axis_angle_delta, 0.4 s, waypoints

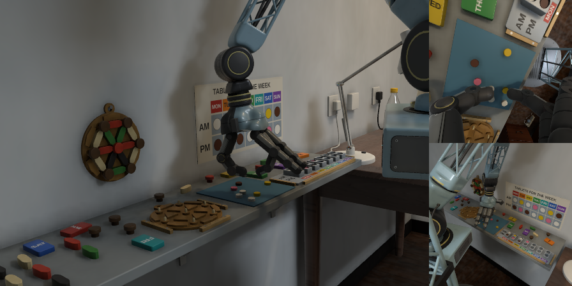R 481 -70 50, -14 0 -99, -99 4 14, 24, tips 0 -25 158, 30 123 159, 0 22 161, -30 125 157. Camera 169 947 340, 37 -91 -19, -93 -37 -4

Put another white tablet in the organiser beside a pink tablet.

position: 1.7 4.6 -1.6; rotation: 0.05 0.01 1.00 8.0; gripper: 2.4; thumb: 0.0 -0.1 0.0; index: 0.0 0.3 -0.2; middle: 0.0 0.1 0.0; ring: 0.0 0.0 0.0
